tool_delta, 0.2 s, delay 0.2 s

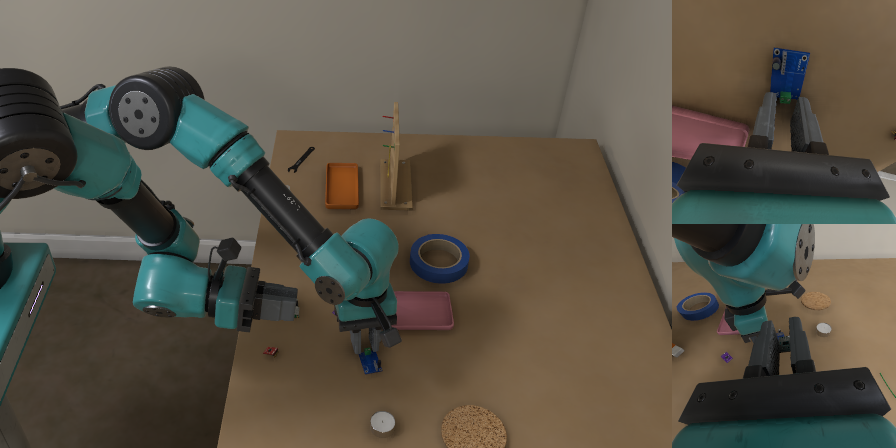R -69 825 773, 99 12 -5, -3 -17 -98, 15. L 54 965 822, 2 99 -10, -98 0 -18, 20. Camera 984, 0 65 76, 100 0 0

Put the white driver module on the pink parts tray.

R499494509499493499486 L453500432503503503500
